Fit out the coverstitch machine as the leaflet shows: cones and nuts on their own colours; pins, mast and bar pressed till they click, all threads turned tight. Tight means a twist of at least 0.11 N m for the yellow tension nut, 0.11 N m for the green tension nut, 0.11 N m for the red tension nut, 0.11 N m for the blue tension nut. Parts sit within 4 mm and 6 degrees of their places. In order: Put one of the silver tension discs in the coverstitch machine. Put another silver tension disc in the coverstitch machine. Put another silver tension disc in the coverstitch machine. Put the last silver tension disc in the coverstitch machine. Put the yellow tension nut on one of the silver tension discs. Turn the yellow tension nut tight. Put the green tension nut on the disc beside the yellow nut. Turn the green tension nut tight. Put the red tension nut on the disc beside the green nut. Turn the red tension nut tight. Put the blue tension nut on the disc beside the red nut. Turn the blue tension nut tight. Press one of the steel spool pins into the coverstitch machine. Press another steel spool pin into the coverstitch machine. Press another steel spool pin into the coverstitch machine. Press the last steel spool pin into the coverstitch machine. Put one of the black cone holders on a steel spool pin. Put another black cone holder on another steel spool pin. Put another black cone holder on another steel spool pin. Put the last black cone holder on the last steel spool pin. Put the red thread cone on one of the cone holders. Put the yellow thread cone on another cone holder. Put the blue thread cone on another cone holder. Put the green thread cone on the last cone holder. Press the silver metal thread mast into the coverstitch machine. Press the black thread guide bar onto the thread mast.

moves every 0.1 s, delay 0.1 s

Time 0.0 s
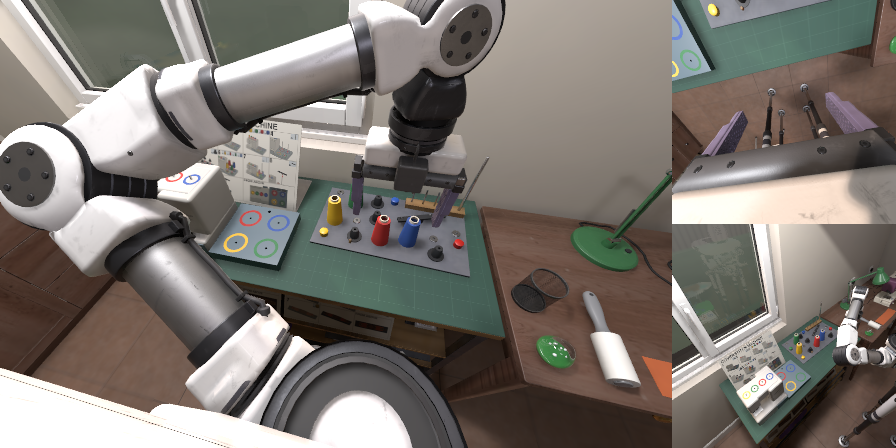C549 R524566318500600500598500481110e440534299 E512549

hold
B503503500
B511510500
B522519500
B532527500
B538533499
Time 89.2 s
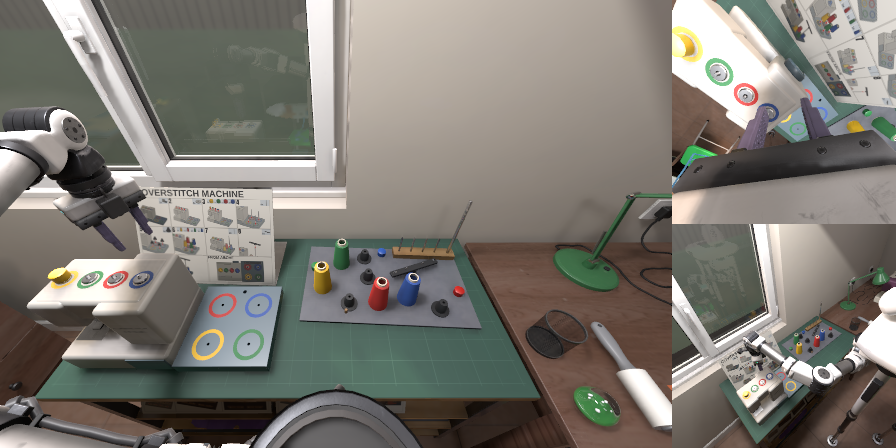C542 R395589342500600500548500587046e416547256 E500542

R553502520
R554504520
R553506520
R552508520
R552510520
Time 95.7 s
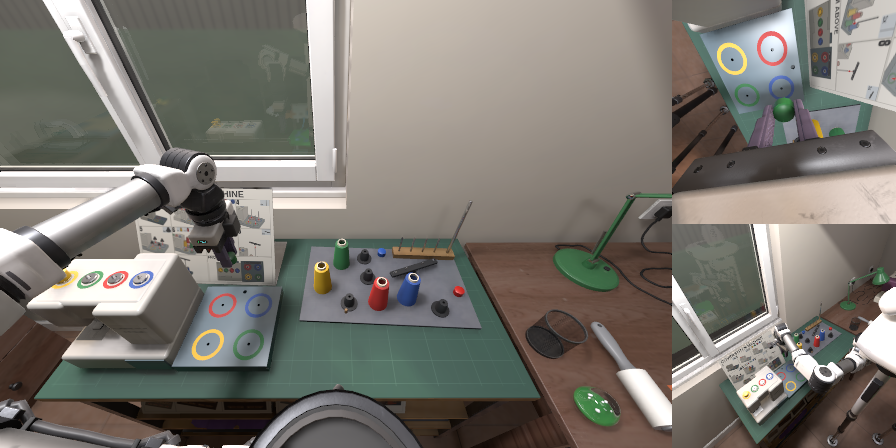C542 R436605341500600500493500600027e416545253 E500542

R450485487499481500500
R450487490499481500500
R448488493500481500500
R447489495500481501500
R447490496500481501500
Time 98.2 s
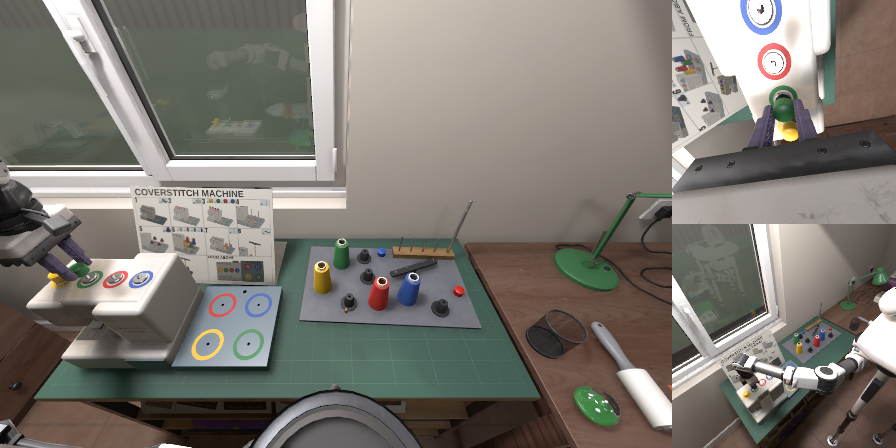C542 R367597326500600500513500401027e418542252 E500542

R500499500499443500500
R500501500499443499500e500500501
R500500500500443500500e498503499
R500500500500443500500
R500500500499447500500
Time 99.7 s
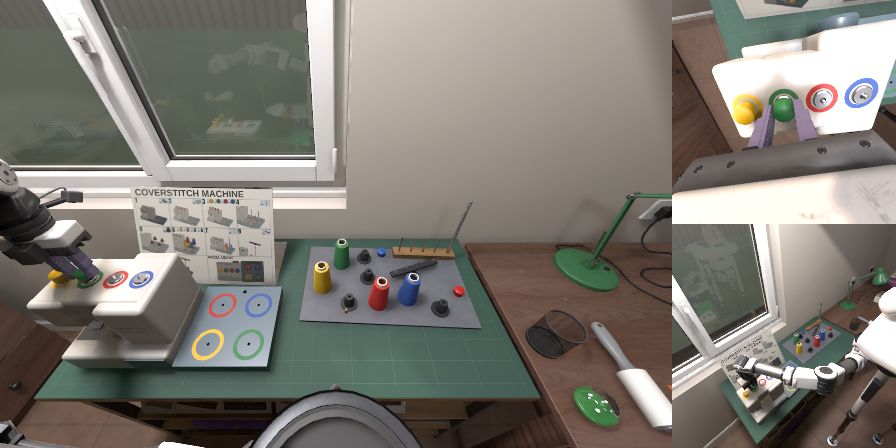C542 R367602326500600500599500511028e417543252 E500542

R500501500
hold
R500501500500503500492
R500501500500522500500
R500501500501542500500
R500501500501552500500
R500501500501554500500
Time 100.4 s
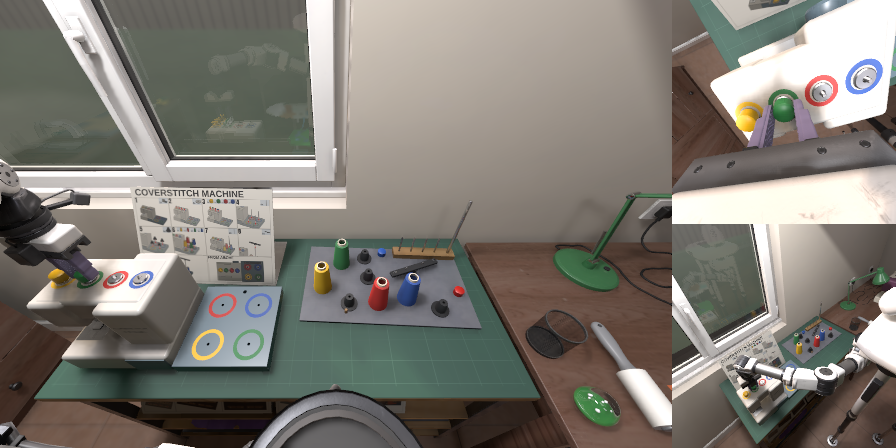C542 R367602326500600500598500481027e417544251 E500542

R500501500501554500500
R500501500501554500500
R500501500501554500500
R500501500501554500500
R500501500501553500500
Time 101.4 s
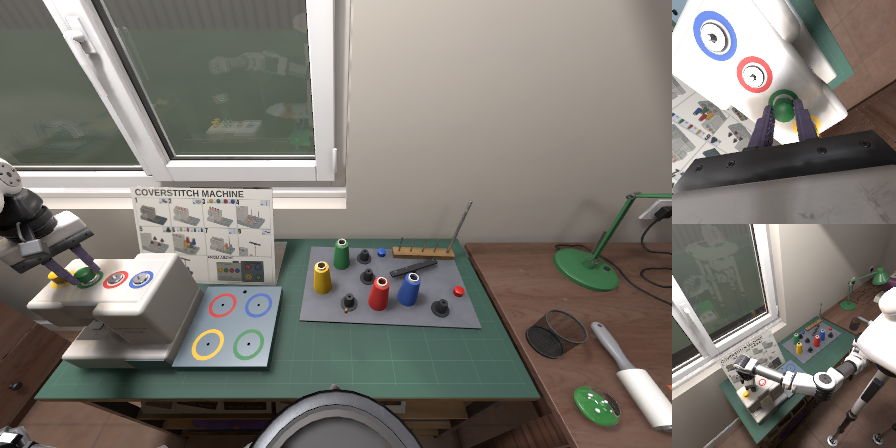C542 R367602326499600499444499417027e415551251 E500542

R500501500501554499500
R500501500501554499500
R500501500502554499500
R500501500501554499500
R500501500501554499500
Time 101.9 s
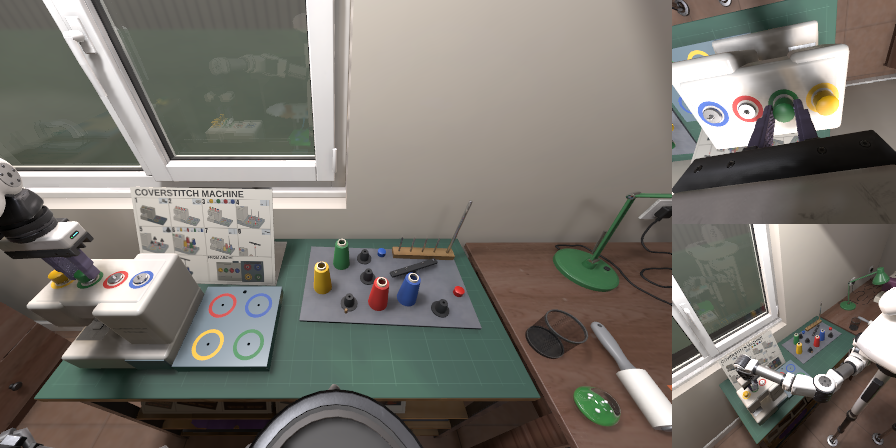C542 R367602326499600500400499501027e414554250 E500542

R500501500500554499500
R500501500500554499500
R500501500500554499500
R500501500500553500500
R500500500500553500500
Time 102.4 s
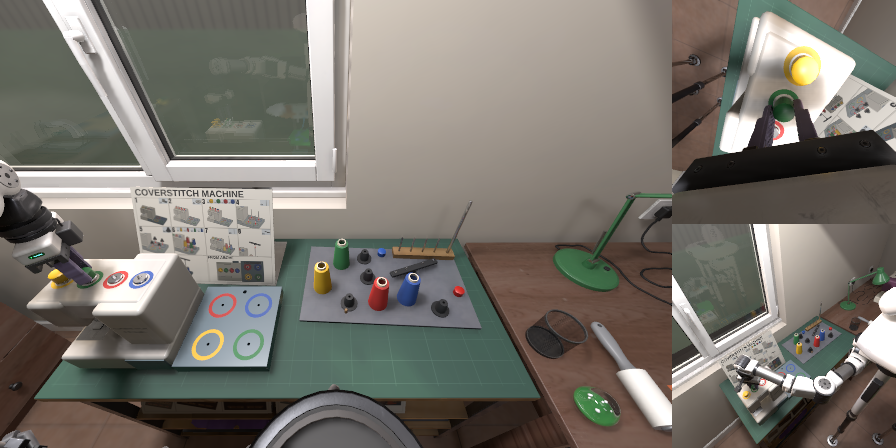C542 R367602326500600500446500584027e413556250 E500542

R500500500500554500500
R500500500500554500500
R500500500501554500500
R500500500501550500500
R500500500500532500500
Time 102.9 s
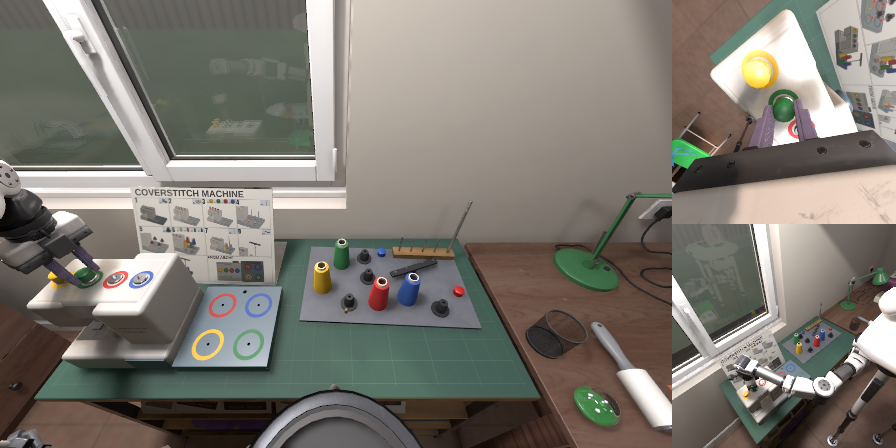C542 R367602326500600500540500592027e413558250 E500542

hold
R500500500500502499500
hold
hold
R500500500501500500510
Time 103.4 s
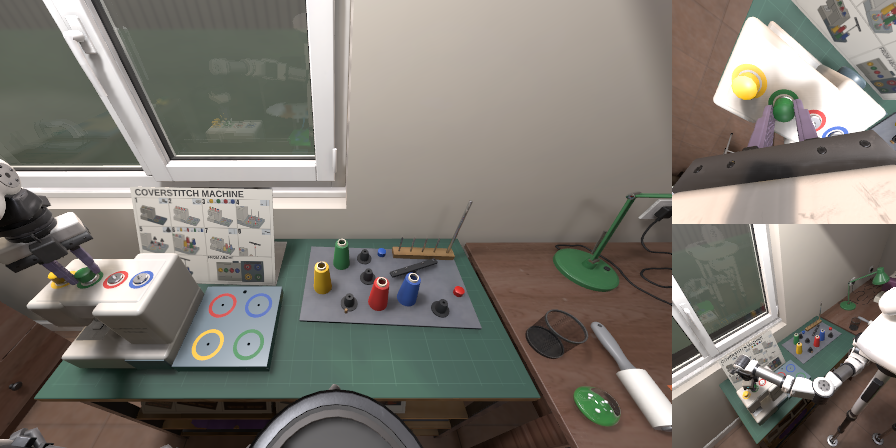C542 R367602326500600500565500576027e413558251 E500542

R500500500501500500509
hold
hold
hold
hold
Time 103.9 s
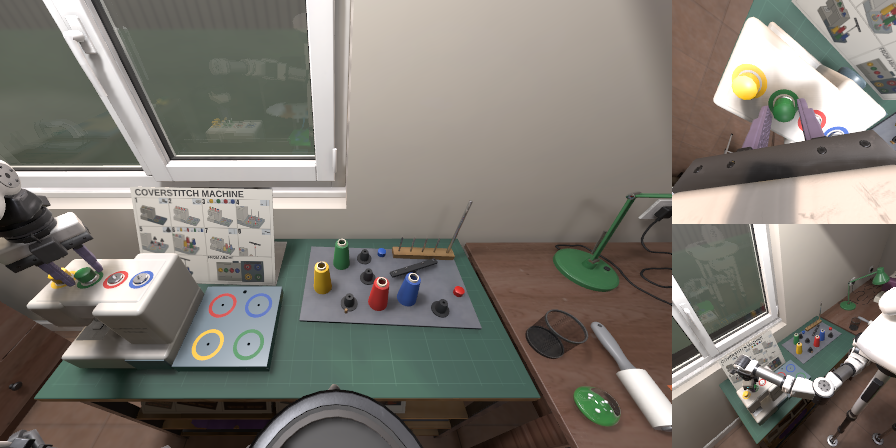C542 R367602326500600500565500576037e413558250 E500542

R500500500500496500500
R500500500500477500500
R500500500499456500500
R500500500499445500500
R500500500500443500500
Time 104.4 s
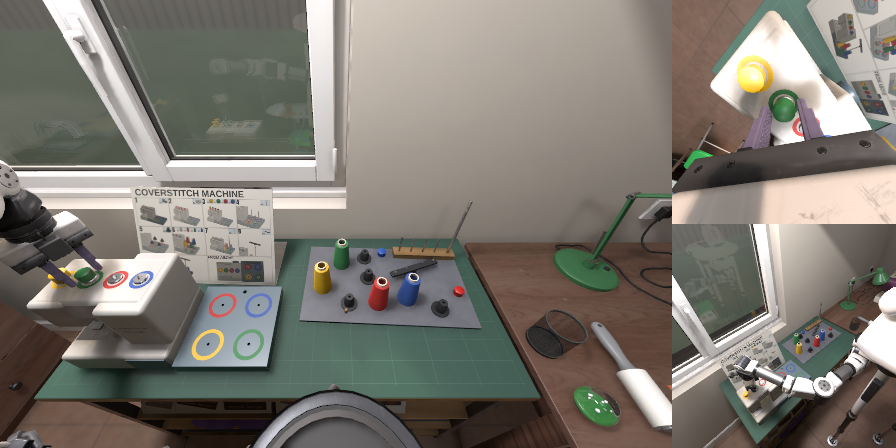C542 R367602326500600500537500593036e413558250 E500542

R500501499500443500500
R500500499500443499500
R500500501500443499500
R500500501500443500500
R500500500499443500500
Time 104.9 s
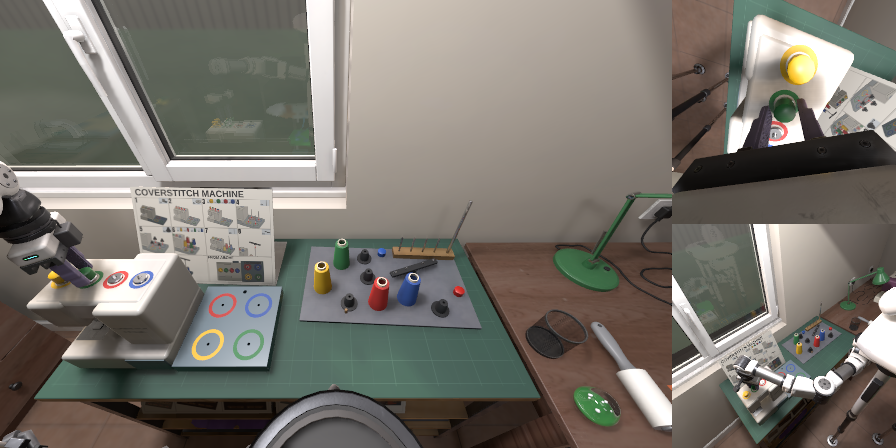C542 R367602326500600500438500578036e413556250 E500542

R500500499499443500500
R500500500500443500500
R500500500500443500500
R500500500500443500500
R500500500499443500500
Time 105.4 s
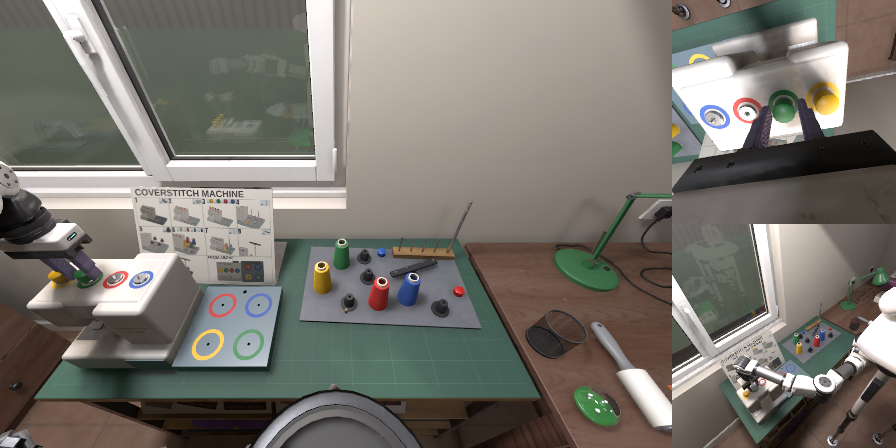C542 R367602326500600500401500485036e414554250 E500542

R500500500499443500500
R500500501500443500500
R500499500500443500500
R500500499499443500500e501497500
R500500500499443500500
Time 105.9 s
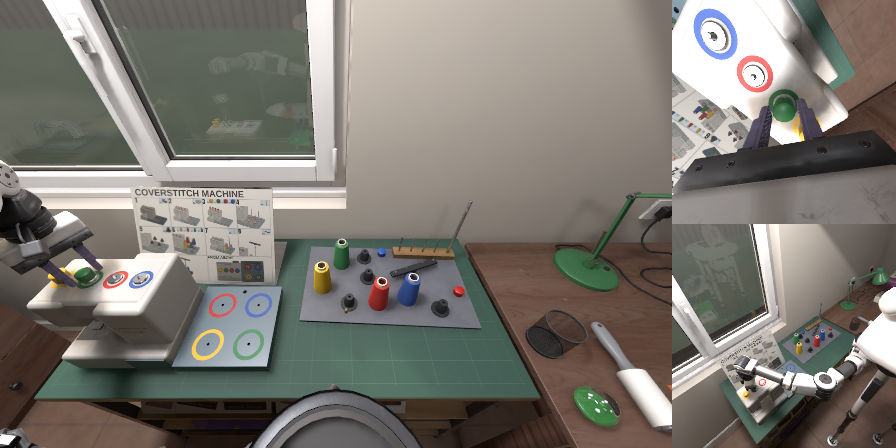C542 R367602326500600500463500407036e415550250 E500542

R500500501500443500500
R500500500500443500500
R500500500500446500500
R500500500500466500500
R500500500500487500500
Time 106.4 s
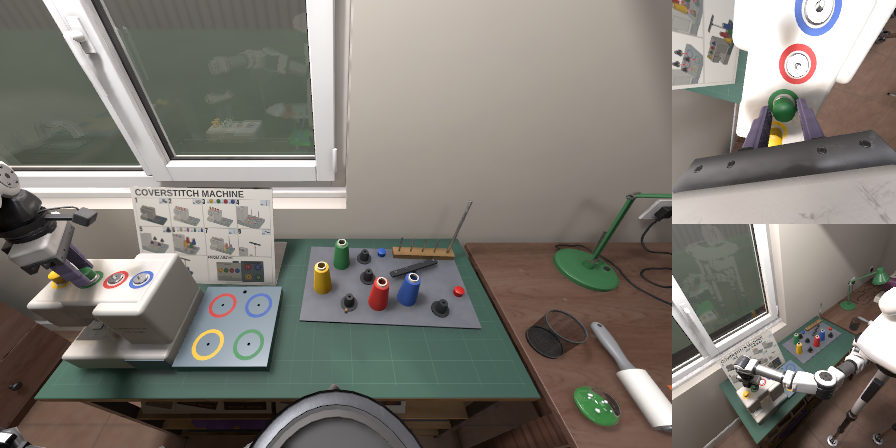C542 R367602326500600500561500420036e416548251 E500542

hold
R500500500500500500493
hold
hold
hold
R500500500500501500493
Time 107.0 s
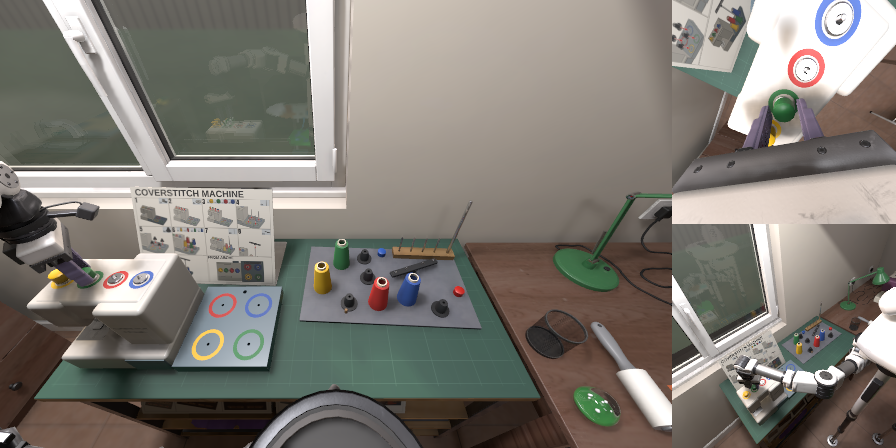C542 R367602326500600500569500428030e416547250 E500542

hold
R500500500500504500500
R500500500500523500500
R500500500500544500493
R500500500500555500500
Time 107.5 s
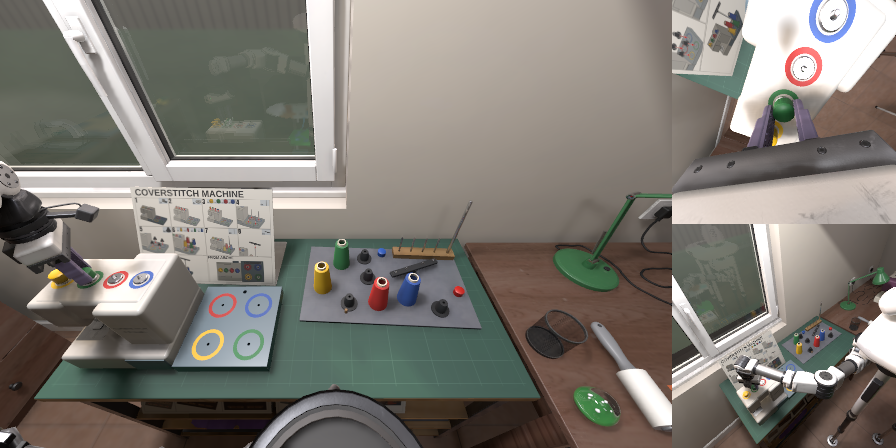C542 R367602326500600500559500419027e416548250 E500542

R500500500500557500500
R500500500501557500500
R500500500501557500500
R500499500501557500500
R500499500501557500500
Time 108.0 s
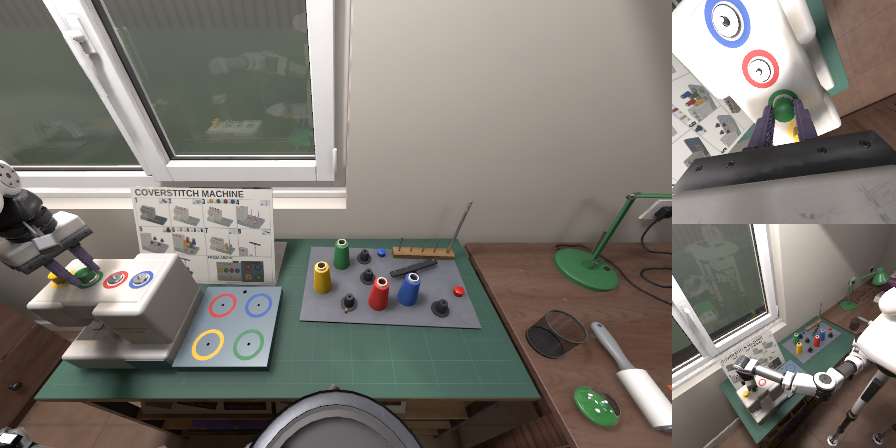C542 R367602326500600500461500408027e415551251 E500542

R500499500501557500500
R500499500501557499500
R500499499501557499500
R500499499501557499500
R500499499501557499500
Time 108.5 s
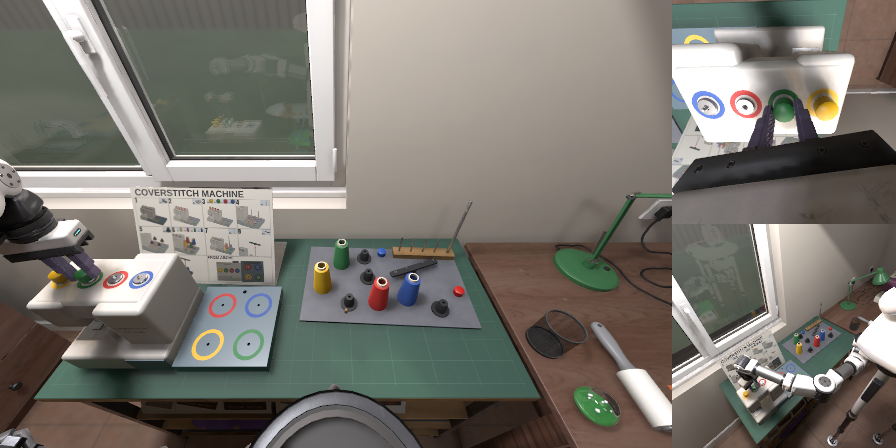C542 R367602326499600500401499488027e414554250 E500542

R500499499500557500500
R500499499500557500500
R499499499500557500500
R499499499500557500500
R499499499501557500500
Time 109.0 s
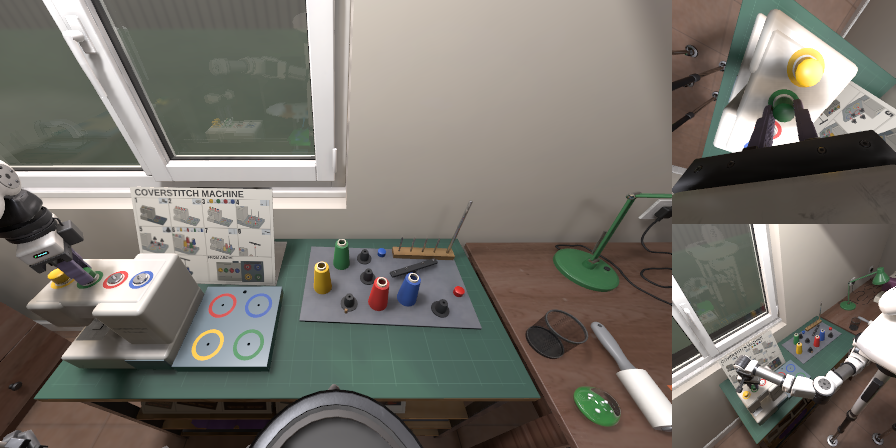C542 R367602326500600500440500580027e413557250 E500542

R499499500501557500500
R499499500501557500500
R499499500501557500500
R499499500501553500500
R499499500501534500500
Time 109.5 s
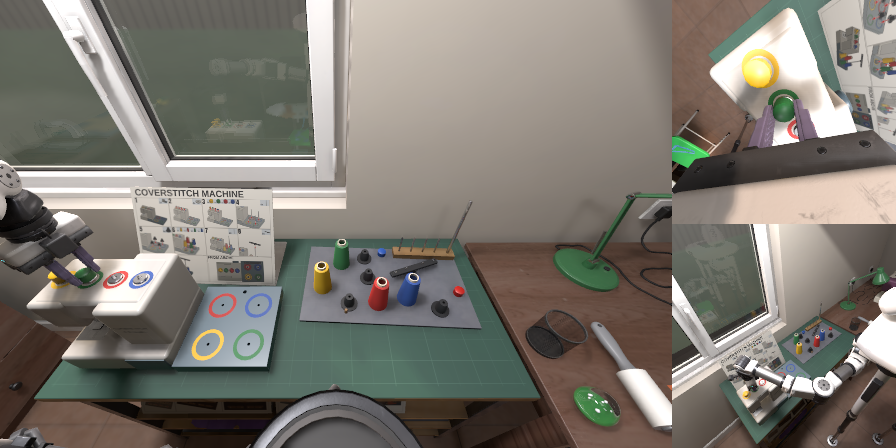C542 R367602326500600499539501592027e413558251 E500542

R499499500501513500500
hold
hold
R499499500501499500510
R499499500501499500509
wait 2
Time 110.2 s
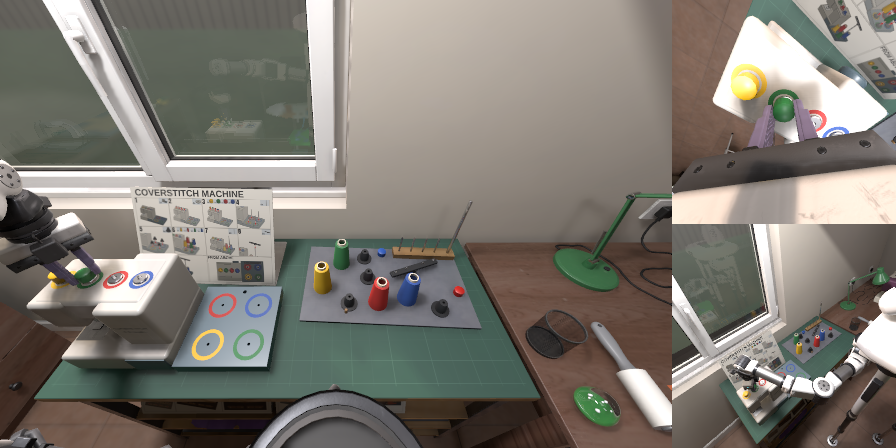C542 R367602326500600499565501576027e413559251 E500542

hold
hold
R500500500500496500500
R500500500500477500500
R500500500500456500500
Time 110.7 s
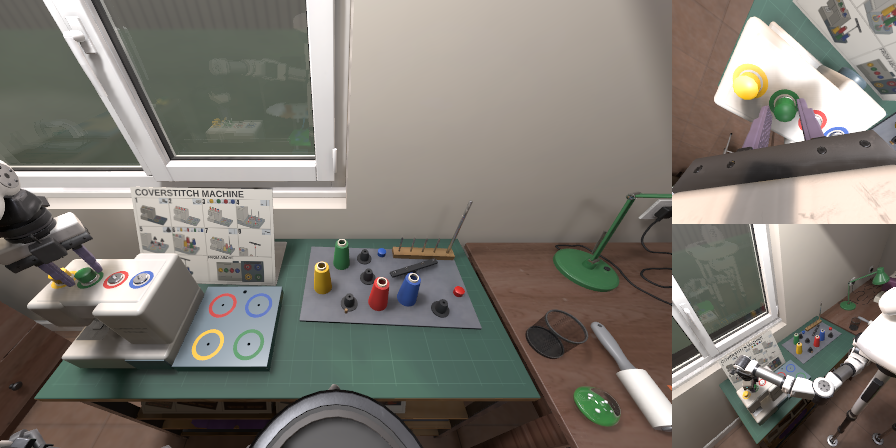C542 R367602326500600500563500578036e413559250 E500542

R501500500500445500500
R501500500500443500500
R500500500500443499500
R500500500500443499500
R500500501499443500500
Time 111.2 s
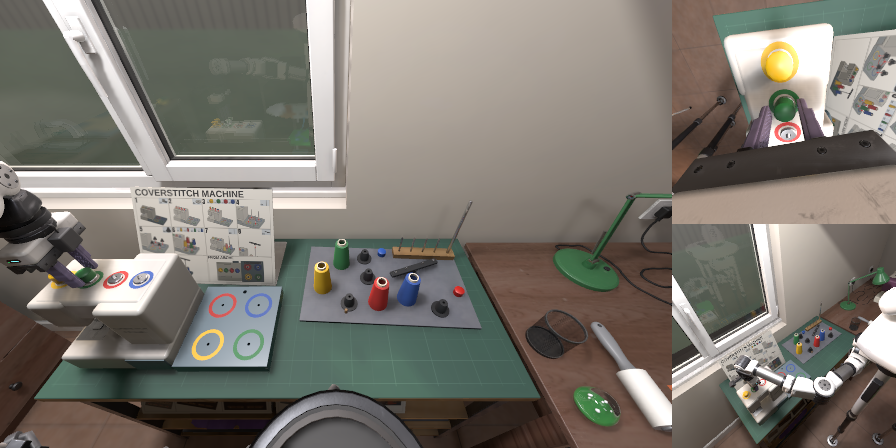C542 R367602326500600500475500597036e413557250 E500542

R500500500499443500500
R500500500500443500500
R500500500500443500500
R500500500500443500500
R500500500500443500500
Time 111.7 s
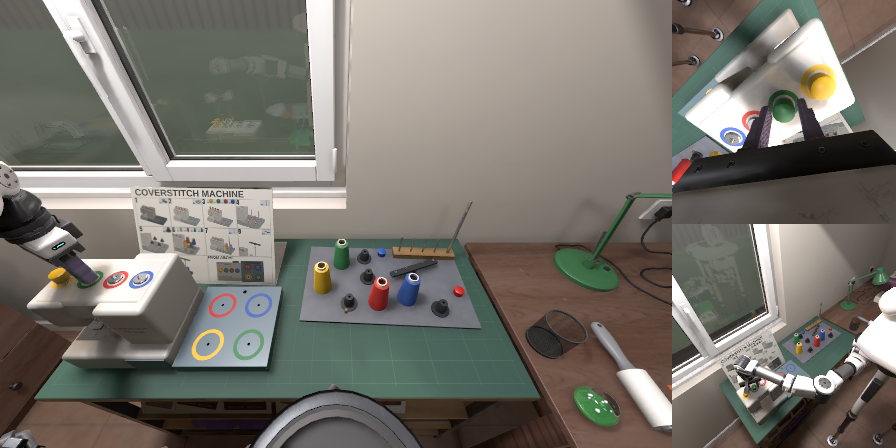C542 R367602326500600500404500527036e414555250 E500542

R500500500499443500500
R500500500499443500500
R500500501500443500500
R500500500500443500500
R500500500500443500500
